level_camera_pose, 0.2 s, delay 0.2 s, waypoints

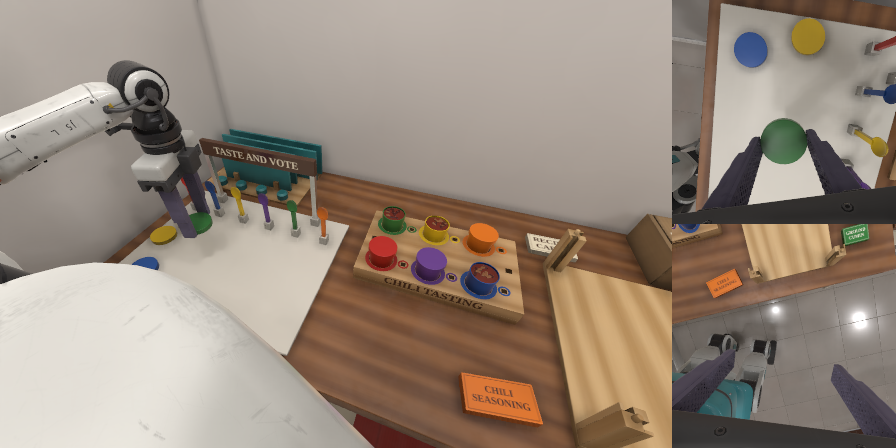R 340 141 -84, 0 100 0, 74 0 -68, 128. L -286 397 446, -1 100 1, 6 -1 100, 59. Base. Head 43 42. Camera 527, 0 67 74, 100 0 0
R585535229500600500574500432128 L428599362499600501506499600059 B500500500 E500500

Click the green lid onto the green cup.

L453599354501600500505500600049
